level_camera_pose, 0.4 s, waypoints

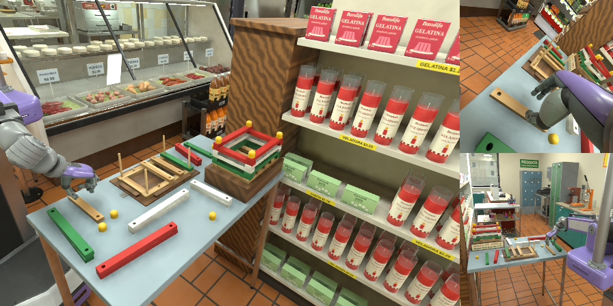R -416 587 687, 1 100 0, 58 -1 81, 32, tips 15 24 122, 24 71 123, 6 71 123, -9 32 78, -18 32 70. Base. Camera 656, 5 50 86, 100 -9 0
R396647422501600500558499581032t500500500i500500500m500500500r500500500l500500500 B500500500

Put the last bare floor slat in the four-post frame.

R396660422500600500559500581033r500500499l500500501
